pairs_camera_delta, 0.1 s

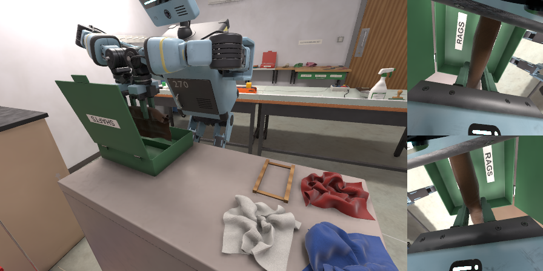R -307 -103 784, 5 90 44, -48 41 -78, 27. L -216 -85 739, 5 90 44, 47 -41 78, 27. Base. Camera 420, -5 -90 -44

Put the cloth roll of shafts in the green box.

R: position x=-4 y=+14 z=+9 rotation rx=-0.1 ry=-0.1 rz=+0.0 grip=-9 | L: position x=-4 y=+15 z=+9 rotation rx=-0.7 ry=+0.3 rz=+0.4 grip=-27 | base forward=+0 left=+0 turn_left=+0.0
